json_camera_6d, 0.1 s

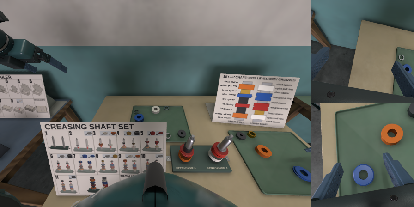R 629 216 396, -60 62 51, -5 -66 75, 71. L -409 -133 400, 0 19 98, 100 0 0, 110. Base. Head 0 41. Camera 1362, 0 -75 -66
{"right": {"position": [0.629, 0.216, 0.396], "rotation": [-0.801, -0.423, -0.425, -0.047, -0.663, 0.747], "gripper": 0.071}, "left": {"position": [-0.409, -0.133, 0.400], "rotation": [0.003, -0.983, 0.186, 1.000, 0.003, -0.001], "gripper": 0.110}, "base": [0.000, 0.000, 0.000], "head": [-0.001, 0.722]}

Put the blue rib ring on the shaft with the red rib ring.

{"right": {"position": [0.639, 0.240, 0.402], "rotation": [-0.814, -0.435, -0.386, -0.001, -0.663, 0.748], "gripper": 0.071}, "left": {"position": [-0.409, -0.133, 0.400], "rotation": [0.003, -0.983, 0.186, 1.000, 0.003, 0.000], "gripper": 0.110}, "base": [0.000, 0.000, 0.000], "head": [-0.001, 0.721]}
